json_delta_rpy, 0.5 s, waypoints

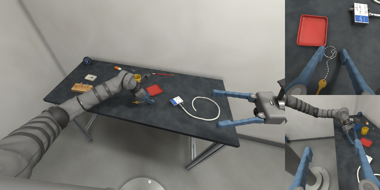R 379 -241 263, 14 93 -34, 99 -13 6, 124. L 601 8 20, 25 -50 -83, -89 -45 0, 47. Camera 97 8 624, 66 6 -75, 9 -100 0

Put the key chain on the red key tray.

{"right": {"position": {"x": 0.5, "y": -0.3, "z": -0.3}}, "left": {"position": {"x": 0.2, "y": -2.0, "z": -6.9}, "rotation": {"roll": 0.0, "pitch": 0.0, "yaw": -0.1}, "grip": 0.02}}
